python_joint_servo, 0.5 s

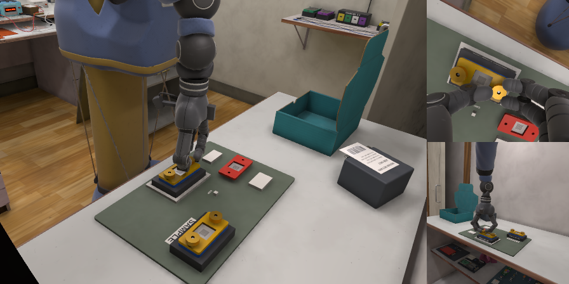R joints -22 120 3 125 -57 11 32, 532 -544 45, -1 -1 -100, -23 97 0, 13, tips 0 -19 158, 15 16 160, -15 15 160. Torso joints 593. Base. Camera 843 -1120 498, -35 78 -52, 89 44 8
arm.servo_j([-0.388, 2.101, 0.053, 2.185, -0.997, 0.187, 0.561])
arm.gripper.move(0.013)
arm.move_thumb(0.000, -0.019, 0.158)
arm.move_index(0.015, 0.016, 0.160)
arm.move_middle(-0.015, 0.015, 0.160)
torso.move(0.593)
base.move(0.000, 0.000, 0.000)

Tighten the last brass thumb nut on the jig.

arm.servo_j([-0.390, 2.073, 0.077, 2.184, -1.033, 0.179, 0.983])
arm.gripper.move(0.000)
arm.move_thumb(0.000, -0.008, 0.152)
arm.move_index(0.015, 0.007, 0.155)
arm.move_middle(-0.015, 0.003, 0.153)
